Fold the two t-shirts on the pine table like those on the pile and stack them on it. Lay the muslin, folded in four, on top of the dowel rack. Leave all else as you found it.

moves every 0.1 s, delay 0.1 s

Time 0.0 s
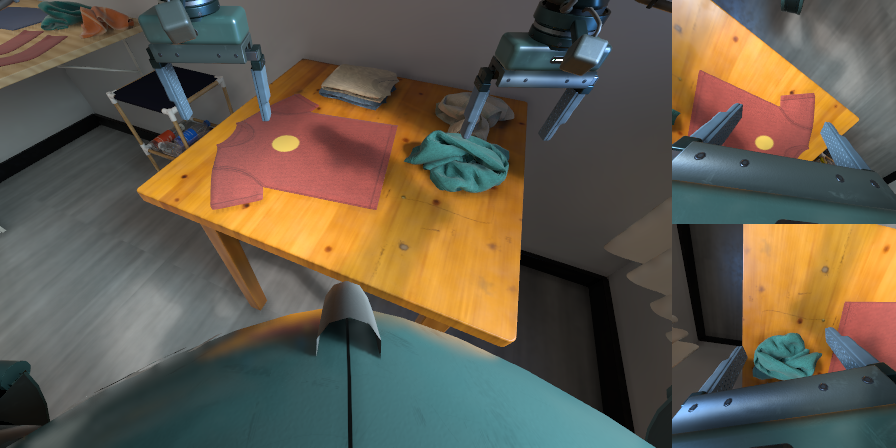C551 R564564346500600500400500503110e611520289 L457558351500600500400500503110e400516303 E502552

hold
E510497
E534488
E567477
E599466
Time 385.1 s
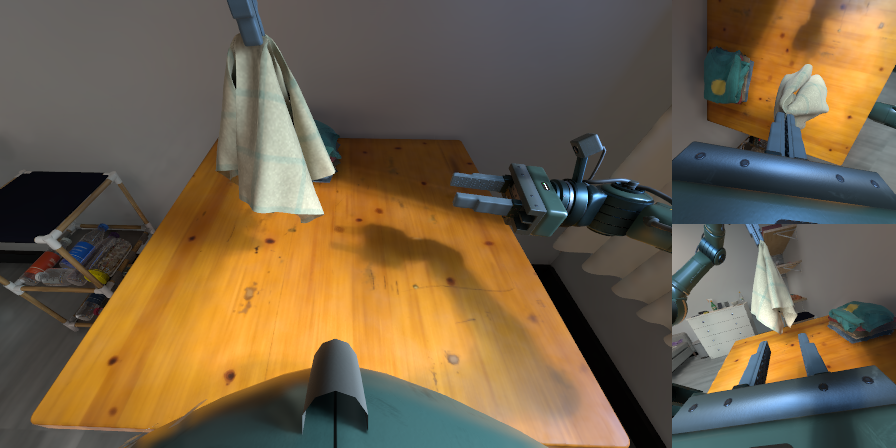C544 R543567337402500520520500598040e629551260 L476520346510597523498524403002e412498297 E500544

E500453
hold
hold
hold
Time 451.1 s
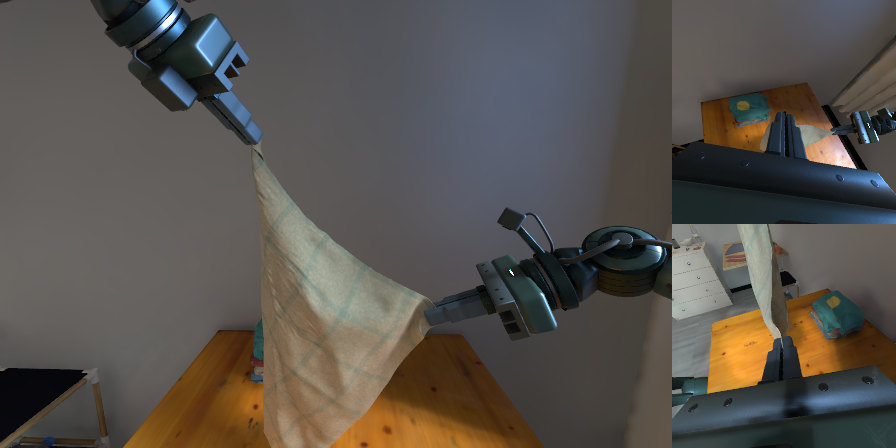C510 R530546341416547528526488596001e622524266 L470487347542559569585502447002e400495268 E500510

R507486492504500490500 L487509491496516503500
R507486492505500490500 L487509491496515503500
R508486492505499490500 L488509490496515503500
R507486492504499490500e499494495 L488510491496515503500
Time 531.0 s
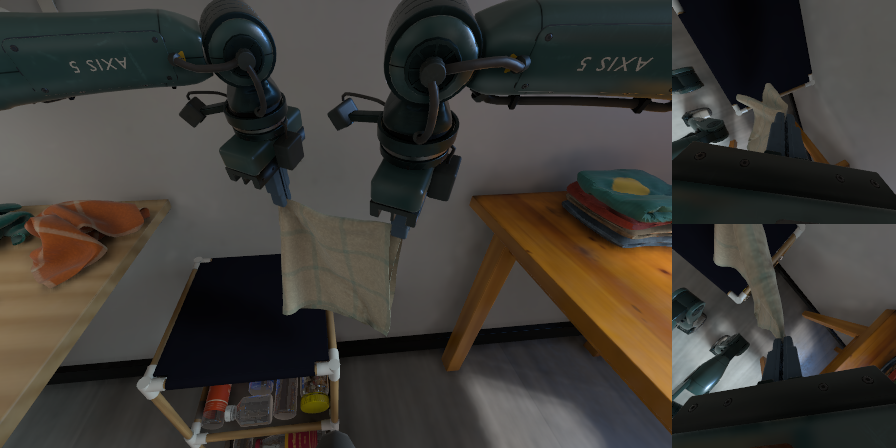C536 R520556326509596526542472586001e589505296 L477556347505596528542472586002e408508297 E500536

hold
hold
hold
hold
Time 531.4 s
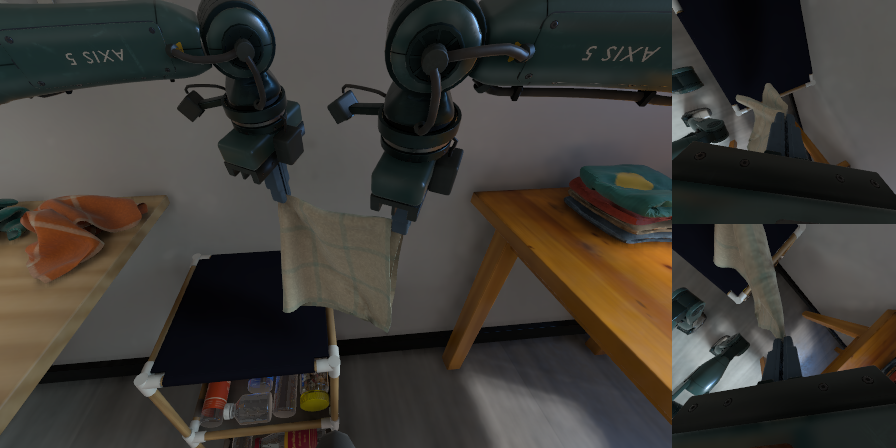C536 R520555326509596526542472586001e588504296 L477555347505596528542472586002e408508297 E500536

hold
E501499
E514492
E541478
E575461
E604446
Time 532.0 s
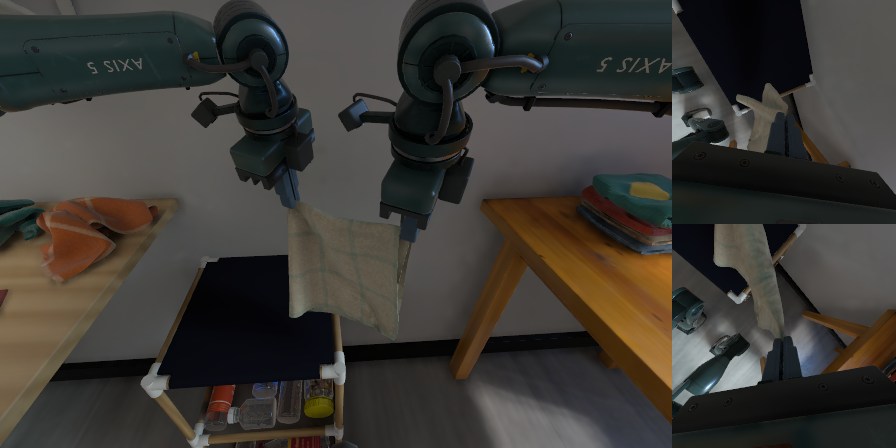C534 R525556325511596526547472584001e592505291 L484556348506596528547472584002e412509302 E503534

E619438
E616439
E596450
E561468
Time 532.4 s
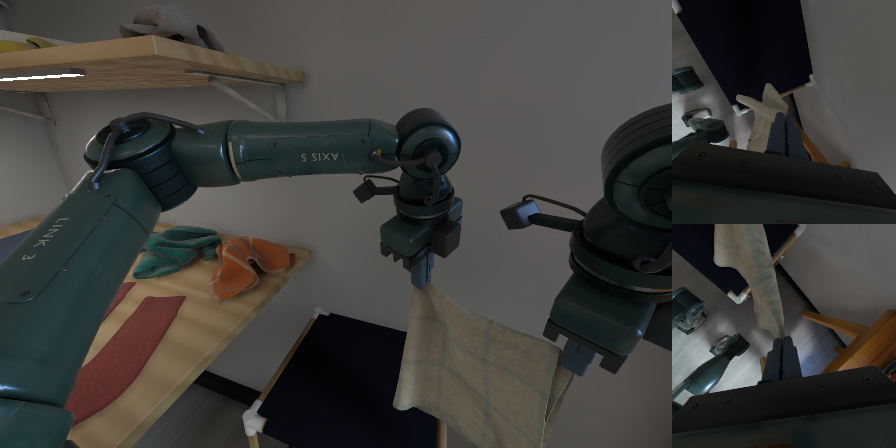C520 R565561301521596518579472554001e609510241 L538561340518596522580472554002e453514332 E530520

hold
hold
hold
hold
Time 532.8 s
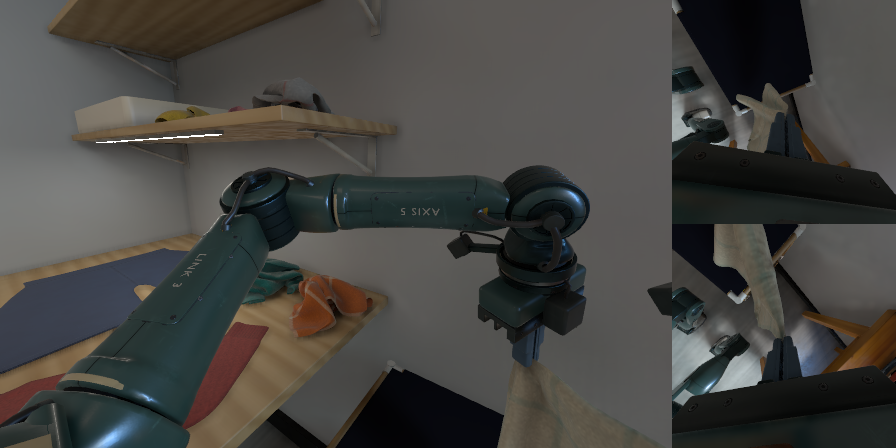C514 R578563286524596514589472537001e609512218 L560563330522596518589472536002e475516338 E542514

hold
hold
R490501505499505502500 L498501506499505502500
R480502510499509505500 L496502513499509505500
R476503512499511506500 L494502517499511506500
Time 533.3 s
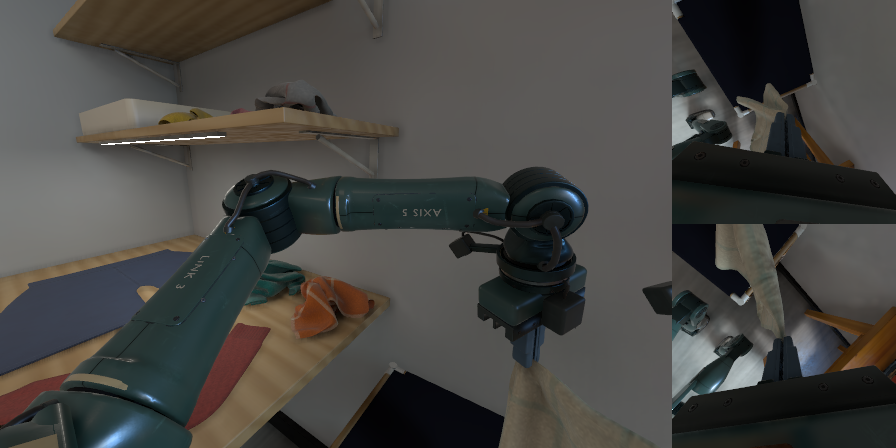C514 R576563287523597512591474532001e609512219 L560563331521596516591475532002e475516339 E542514

R477502511499511506500 L495501516499511506500
R476502512499511506500 L495501515499511506500
R476503512499511506500 L495502515499511505500
R476503512499511506500 L494502515499511505500
